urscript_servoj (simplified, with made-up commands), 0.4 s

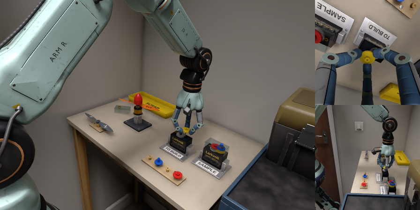R joints 6 29 96 1 48 -95, 510 -50 97, 0 0 -100, 2 100 0, 24, tips 0 -20 146, 17 10 146, -17 9 146. Torso joints 285. Base. Camera -65 -407 510, 68 59 -44, 67 -74 5
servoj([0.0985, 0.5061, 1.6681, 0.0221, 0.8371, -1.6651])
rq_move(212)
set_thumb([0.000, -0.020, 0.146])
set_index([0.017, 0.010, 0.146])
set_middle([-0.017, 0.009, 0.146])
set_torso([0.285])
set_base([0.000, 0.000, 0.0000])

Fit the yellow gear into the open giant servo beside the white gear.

servoj([0.0957, 0.5117, 1.6726, 0.0214, 0.8257, -1.6602])
rq_move(239)
set_thumb([0.000, -0.015, 0.144])
set_index([0.010, 0.006, 0.142])
set_middle([-0.011, 0.006, 0.143])
